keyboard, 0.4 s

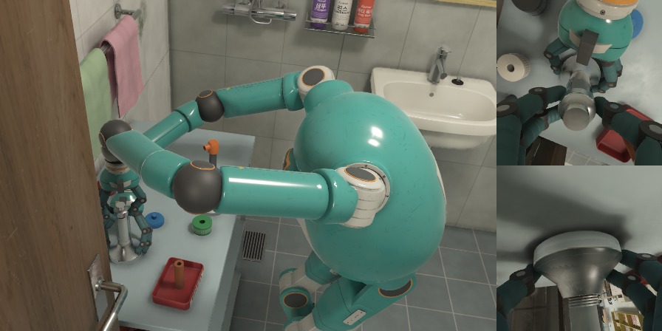R -261 985 914, 5 70 -71, 100 -8 -2, 73, tips 0 -48 145, 12 47 146, -12 36 146. L -258 858 916, -4 100 4, 97 3 26, 26, tips 0 22 145, 12 -21 145, -12 -21 146. Base. Camera 1766, 4 60 80, 100 -6 0

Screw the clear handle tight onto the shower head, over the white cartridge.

R> x15 L> s1 k2 e40 j1 thumb 0 31 13 index 0 -24 9 middle 0 -26 10
